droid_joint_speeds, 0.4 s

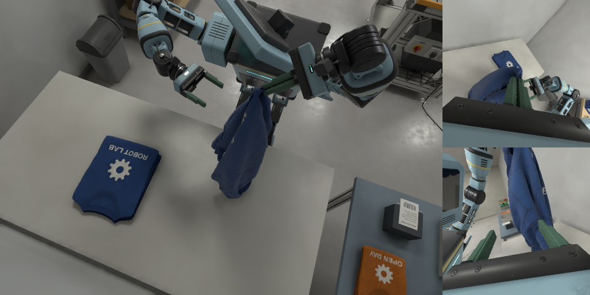R joints 10 119 34 122 34 31 -97, 446 -139 434, 26 97 -2, 97 -26 -1, 88. L joints 162 14 -65 43 -63 89 14, 531 43 655, 35 -74 -57, -71 -61 36, 3. Torso joints 364. Base. Camera 945 63 1159, -41 -12 -91, -37 93 4

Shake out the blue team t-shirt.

[-0.15, 0.13, 0.24, -0.04, 0.19, -0.11, -0.08, 0.20, 0.00, 0.00, 0.00, 0.00, 0.00, 0.00, 0.00, 0.95, 0.000, 0.000, 0.000, 0.000]
